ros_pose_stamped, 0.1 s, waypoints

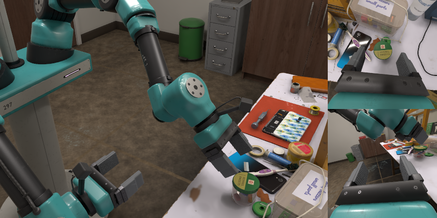R 705 -242 844, 23 96 17, 97 -23 0, 80. L 908 -86 855, 74 0 -67, -1 -100 0, 80. Camera 1073 -654 1355, -45 71 -54, 84 54 0
right_pose: {position: {x: 0.7054, y: -0.2424, z: 0.8441}, orientation: {x: -0.506, y: -0.399, z: -0.601, w: 0.473}}
right_gripper: {position: 0.0800}
left_pose: {position: {x: 0.9081, y: -0.0858, z: 0.8548}, orientation: {x: -0.914, y: 0.004, z: -0.406, w: 0.001}}
left_gripper: {position: 0.0796}

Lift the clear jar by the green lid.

right_pose: {position: {x: 0.7054, y: -0.2426, z: 0.8441}, orientation: {x: -0.506, y: -0.399, z: -0.601, w: 0.473}}
left_pose: {position: {x: 0.9185, y: -0.0880, z: 0.8442}, orientation: {x: -0.914, y: 0.001, z: -0.406, w: -0.001}}
